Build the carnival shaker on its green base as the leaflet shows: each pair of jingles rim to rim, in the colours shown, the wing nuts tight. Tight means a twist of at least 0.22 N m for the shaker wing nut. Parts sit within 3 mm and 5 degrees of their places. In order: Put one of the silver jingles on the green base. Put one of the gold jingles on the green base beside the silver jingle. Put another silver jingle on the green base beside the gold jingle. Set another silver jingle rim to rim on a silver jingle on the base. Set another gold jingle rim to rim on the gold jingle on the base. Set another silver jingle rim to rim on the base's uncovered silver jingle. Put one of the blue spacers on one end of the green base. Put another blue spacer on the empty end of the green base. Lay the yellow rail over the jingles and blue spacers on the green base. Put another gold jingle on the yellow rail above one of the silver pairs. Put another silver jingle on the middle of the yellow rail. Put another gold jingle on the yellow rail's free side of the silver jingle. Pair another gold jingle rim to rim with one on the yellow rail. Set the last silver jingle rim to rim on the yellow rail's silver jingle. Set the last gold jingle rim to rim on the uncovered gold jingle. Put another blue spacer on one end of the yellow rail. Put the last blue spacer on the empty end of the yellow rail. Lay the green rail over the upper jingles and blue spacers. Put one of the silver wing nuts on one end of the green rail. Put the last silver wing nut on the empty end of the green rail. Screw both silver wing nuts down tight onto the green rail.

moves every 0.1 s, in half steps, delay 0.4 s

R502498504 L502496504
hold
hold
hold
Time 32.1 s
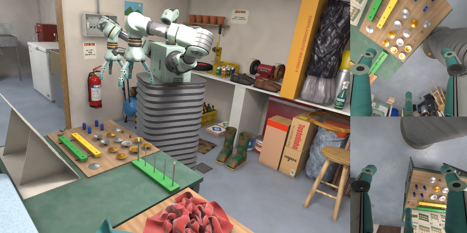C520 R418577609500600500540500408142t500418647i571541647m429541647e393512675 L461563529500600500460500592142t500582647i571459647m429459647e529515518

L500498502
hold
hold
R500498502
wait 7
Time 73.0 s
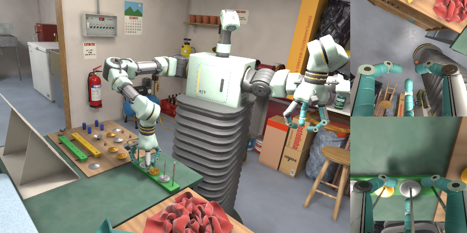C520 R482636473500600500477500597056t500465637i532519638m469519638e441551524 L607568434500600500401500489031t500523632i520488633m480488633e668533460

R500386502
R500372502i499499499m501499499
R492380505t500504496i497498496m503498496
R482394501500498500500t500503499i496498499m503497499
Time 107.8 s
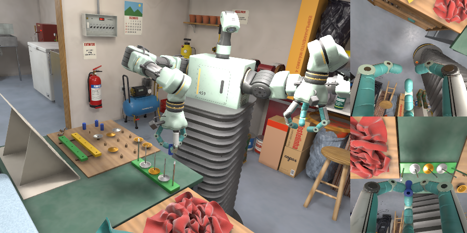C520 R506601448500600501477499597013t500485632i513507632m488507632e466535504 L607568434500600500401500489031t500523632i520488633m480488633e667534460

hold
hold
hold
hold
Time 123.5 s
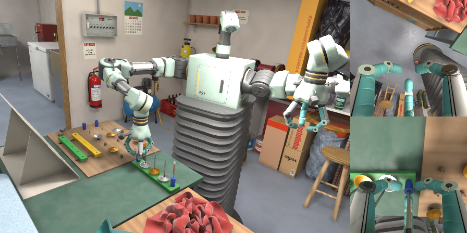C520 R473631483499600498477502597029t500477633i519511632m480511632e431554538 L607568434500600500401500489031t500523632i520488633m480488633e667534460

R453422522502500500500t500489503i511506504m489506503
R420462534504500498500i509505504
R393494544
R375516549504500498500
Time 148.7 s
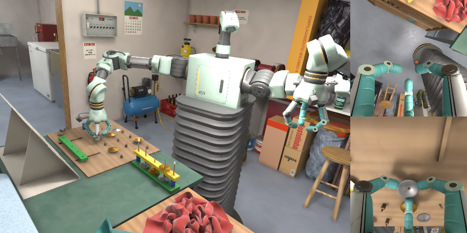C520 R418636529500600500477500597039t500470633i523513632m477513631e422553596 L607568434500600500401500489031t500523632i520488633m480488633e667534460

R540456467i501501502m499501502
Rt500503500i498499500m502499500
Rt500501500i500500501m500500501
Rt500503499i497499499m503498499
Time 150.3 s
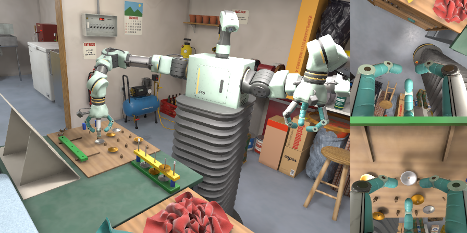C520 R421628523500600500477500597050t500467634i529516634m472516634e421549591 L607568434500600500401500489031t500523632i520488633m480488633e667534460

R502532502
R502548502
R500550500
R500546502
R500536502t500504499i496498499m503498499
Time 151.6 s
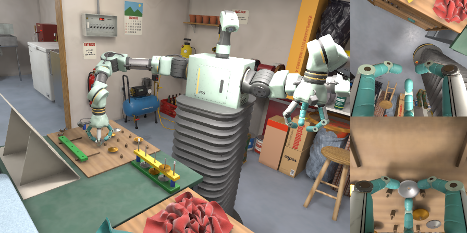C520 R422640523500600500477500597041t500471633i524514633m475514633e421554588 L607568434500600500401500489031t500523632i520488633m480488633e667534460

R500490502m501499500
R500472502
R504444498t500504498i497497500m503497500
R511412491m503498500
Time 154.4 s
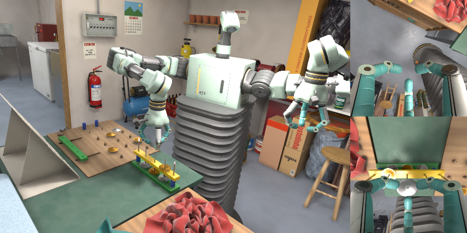C520 R491607464500600500477499597037t500471633i522512633m478512633e447539519 L607568434500600500401500489031t500523632i520488633m480488633e667534460

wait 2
R498496504
R496496506
hold
R498498504
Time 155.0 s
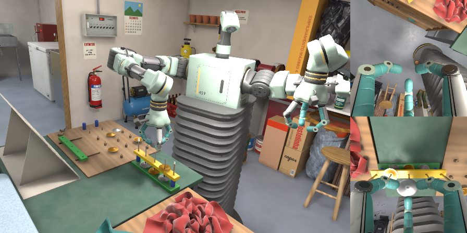C520 R492607464500600500478500597037t500471633i522512633m478512633e447539518 L607568434500600500401500489031t500523632i520488633m480488633e667534460

hold
hold
R500510504
R500522506
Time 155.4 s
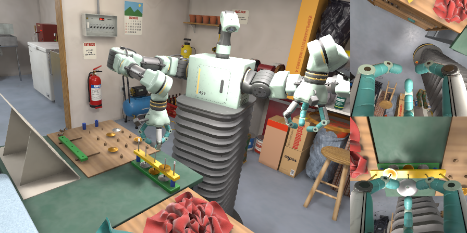C520 R491607464500600500478500597037t500471633i522512633m478512633e447539518 L607568434500600500401500489031t500523632i520488633m480488633e667534460

R500530506
R498532504
R498530504
R498530504
R500540504
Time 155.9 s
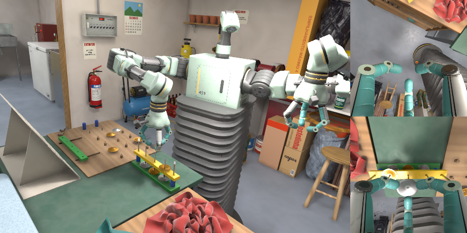C520 R492610464500600500478500597037t500471633i522512633m478512633e447540518 L607568434500600500401500489031t500523632i520488633m480488633e667534460

R500552504
R500552504
R500544502t500502499i498498499m502498499
R500526502t500501500i499499500m501499500
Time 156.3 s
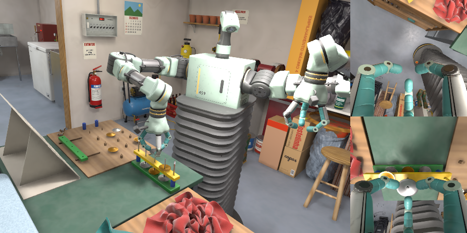C520 R491615464500600500478500597037t500471633i522512633m478512633e447544518 L607568434500600500401500489031t500523632i520488633m480488633e667534460

Rt500499500i501500500m499500500
Rt500498500i502501500m498501500
Rt500496500i503502500m496502500
R498498502t500495502i506504502m493504502
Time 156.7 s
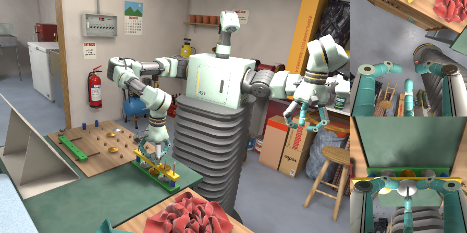C520 R492624464500600500478500597037t500471633i522512633m478512633e447549517 L607568434500600500401500489031t500523632i520488633m480488633e667534460

Rt500496504i507505504m493505504
hold
hold
R500478504
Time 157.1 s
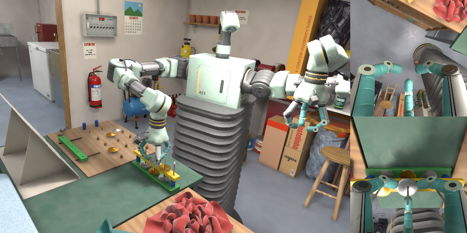C520 R492625464500600500478500597043t500468633i525513633m475513633e447550517 L607568434500600500401500489031t500523632i520488633m480488633e667534460

R500456504
R500420502
R498400506t500502498i498499497m502499497
R493396519t500503498i497499499m503499499
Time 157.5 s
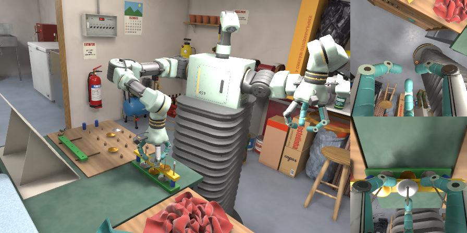C520 R491625464500600500478500597054t500465637i531517637m469517637e447550517 L607568434500600500401500489031t500523632i520488633m480488633e667534460

R487410537t500505498i494497499m506497499
R475444568t500500501i499500500m501500500
R465472595t500501500i497498498m503498498
R457496618502500498500t500501500i497498498m503498498
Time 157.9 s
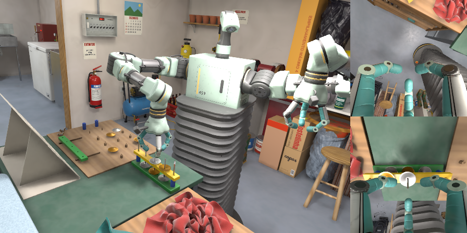C520 R491612464500600500478500597052t500466636i530517635m470517635e447544518 L607568434500600500401500489031t500523632i520488633m480488633e667534460

R451506628t500499499i502501499m498501499
R452510630
R452514630
R453526626t500500499
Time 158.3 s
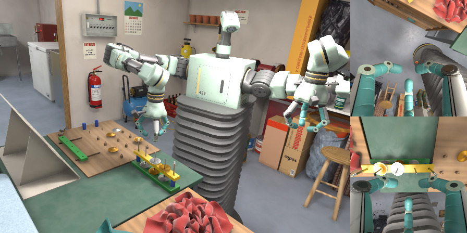C520 R487603475500600499478501597045t500468635i526515634m474515634e441536526 L607568434500600500401500489031t500523632i520488633m480488633e667534460

R455542622
R458562613
R462574605
R465580597
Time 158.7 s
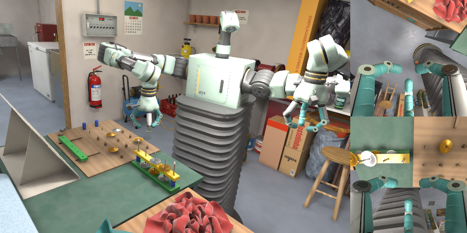C520 R480605494500600500478500597049t500467634i528516634m472516634e430537543 L607568434500600500401500489031t500523632i520488633m480488633e667534460

R469578591
R475564572
R482546554
R490526531
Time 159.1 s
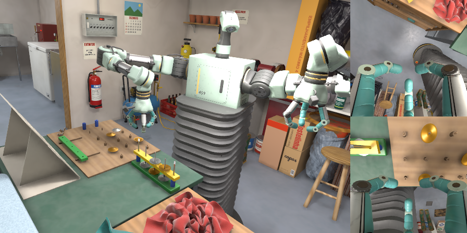C520 R472616515501600500478500597049t500468634i528516634m472516634e423544562 L607568434500600500401500489031t500523632i520488633m480488633e667534460

hold
hold
hold
hold
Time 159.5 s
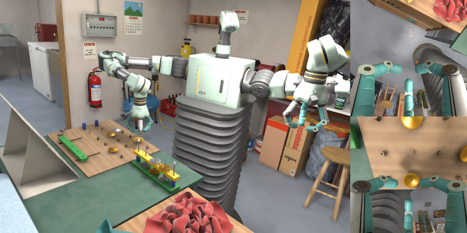C520 R468627527501600500478500597049t500468634i528516634m472516634e421551576 L607568434500600500401500489031t500523632i520488633m480488633e667534460

hold
hold
hold
R500498500
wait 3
R500510504
R500524504
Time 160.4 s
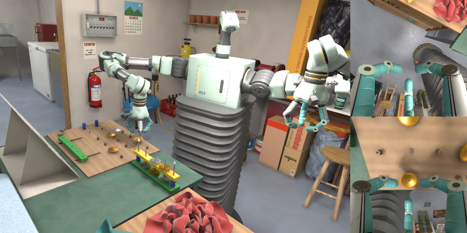C520 R467628528500600500478500597049t500468634i528516634m472516634e421552578 L607568434500600500401500489031t500523632i520488633m480488633e667534460

R500534504
R500536504
R500532504
R500528504t500504499i496498499m503498499
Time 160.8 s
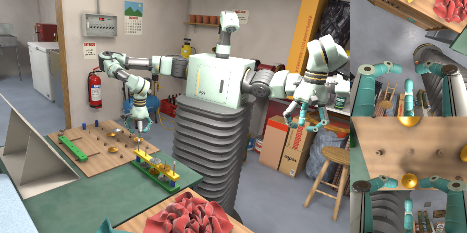C520 R467628528500600500478500597049t500468634i528516634m472516634e421552577 L607568434500600500401500489031t500523632i520488633m480488633e667534460

R500518502t500505499m504498499
hold
R500502502i495497499m505497499
Rt500496501i499499500m505497500e500494496
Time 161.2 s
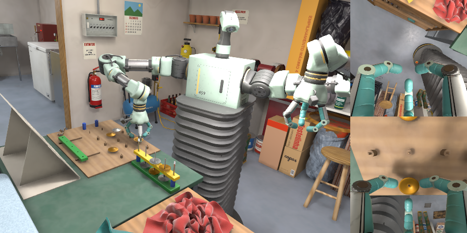C520 R467635528500600500478500597049t500468634i528516634m472516634e421556577 L607568434500600500401500489031t500523632i520488633m480488633e667534460

Rt500498501i498498499m502499499
Rt500501499i496498497m503498497
Rt500502499
Rt500504498i493496498m504498499
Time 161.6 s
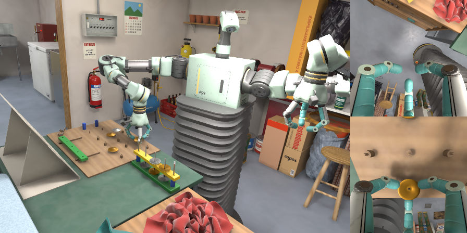C520 R467636528500600500478500597040t500471633i525514633m477514633e421557576 L607568434500600500401500489031t500523632i520488633m480488633e667534460

Rt500502499i497498499m501499500
Rt500499500i501500500m499501501
Rt500497501i502501500m497502501
Rt500496501i503501500m496503501
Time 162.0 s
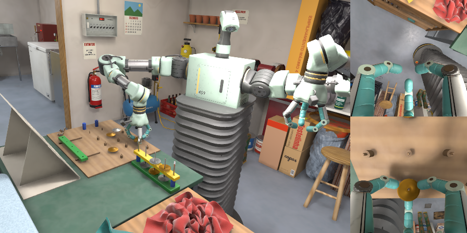C520 R467637528500600500478500597038t500470633i524514632m480512631e421557576 L607568434500600500401500489031t500523632i520488633m480488633e667533460

Rt500495502i504502501m495503500
Rt500497501i504502502m493504503
Rt500499501m494503504
Rt500501500i502501502
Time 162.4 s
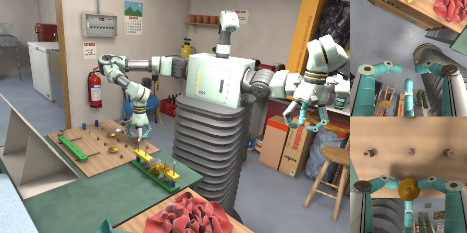C520 R467637528500600500478500597040t500469633i525514633m479512631e421556576 L607568434500600500401500489031t500523632i520488633m480488633e667533460

Rm498501501
hold
hold
Rt500499501
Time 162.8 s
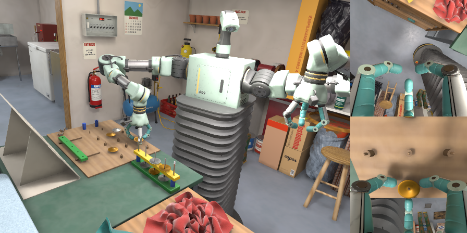C520 R467637528500600500478500597051t500465635i529517635m472517635e421556576 L607568434500600500401500489031t500523632i520488633m480488633e667533460

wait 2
R500486502
R500470502
R500452502
R500446502t500502498i499499498m501499498
R500456502t500503499i497498499m503498499
Rt500501499i499500500m500499500
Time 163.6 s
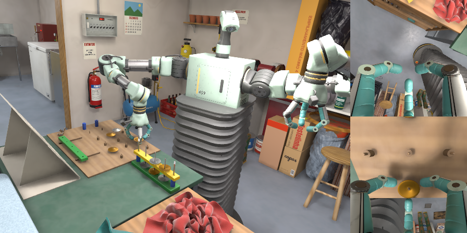C520 R467637528500600500478500597053t500465635i530517636m471517635e421556576 L607568434500600500401500489031t500523632i520488633m480488633e667533460

Ri500500499m500500499
Rt500499500m499501499
hold
hold
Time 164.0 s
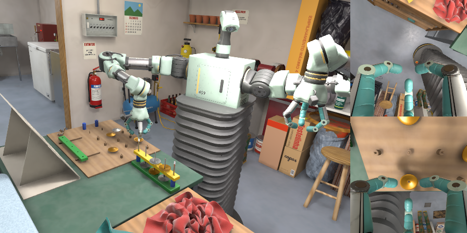C520 R468629528500600500478500597050t500467634i529516635m472516634e421552577 L607568434500600500401500489031t500523632i520488633m480488633e667533460

R500510502
R500522502
R500534502
R500536502498500502500
R500532502
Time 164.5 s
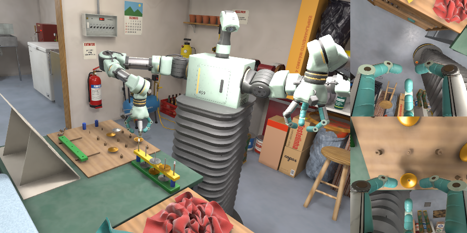C520 R467628528500600500478500597050t500466634i529516634m471517633e421552578 L607568434500600500401500489031t500523632i520488633m480488633e667533460

R500526502t500505498i496498499m504497499
R500518502m505497499
Rt500504499i496498499
Ri495497500m505498500
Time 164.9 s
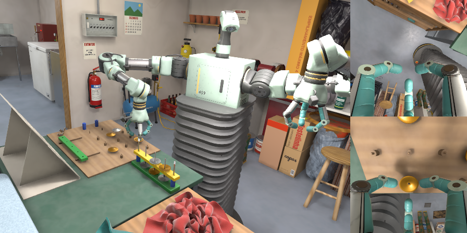C520 R467632528500600500478500597050t500466634i529516634m471517633e421554577 L607568434500600500401500489031t500523632i520488633m480488633e667533460

R500500502t500496502i499500500m501500500
Rt500499500i497498498m503498498
Rt500501499i495497497m505497497
hold
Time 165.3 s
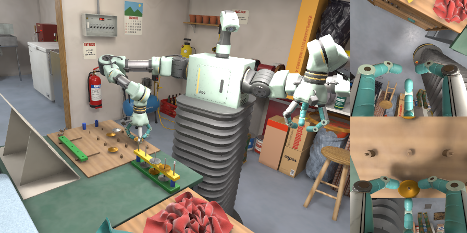C520 R467636528500600500478500597042t500471633i525515633m475514633e421557576 L607568434500600500401500489031t500523632i520488633m480488633e667533460

hold
R500480502
R502460500m503499500
R503428492m503499499
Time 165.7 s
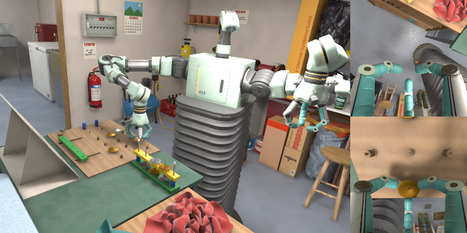C520 R467636528500600500478500597042t500470633i525514632m476513632e421557576 L607568434500600500401500489031t500523632i520488633m480488633e667533460

R506406479
R513400455i497499499e505436458
R519404430
R525414410
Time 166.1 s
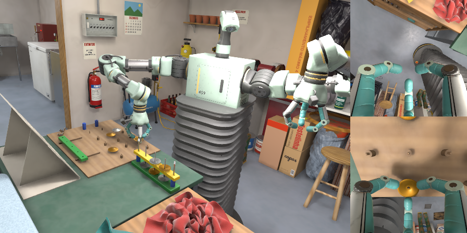C520 R467634528499600500478500597039t500471632i524513632m477512632e421556577 L607568434500600500401500489031t500523632i520488633m480488633e667533460

R528422398
R532438389
R532454385
R533474381
